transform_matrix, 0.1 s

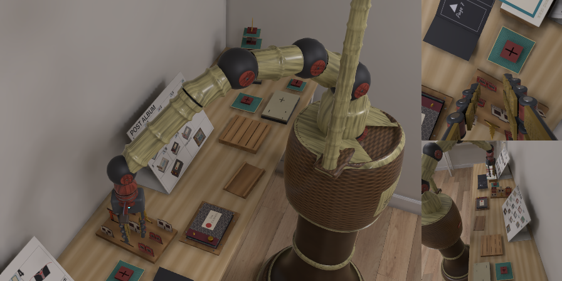R 359 687 194, 0 -1 -100, 75 66 -1, 34. Base. Camera -432 1282 1447, 46 -57 -67, -79 -62 -1
matrix: -0.659 0.752 -0.001 0.359 0.752 0.659 -0.012 0.687 -0.009 -0.009 -1.000 0.194; gripper: 0.034
base: 0.000 0.000 0.000

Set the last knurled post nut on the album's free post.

matrix: -0.790 0.613 0.001 0.397 0.613 0.790 -0.013 0.656 -0.009 -0.010 -1.000 0.215
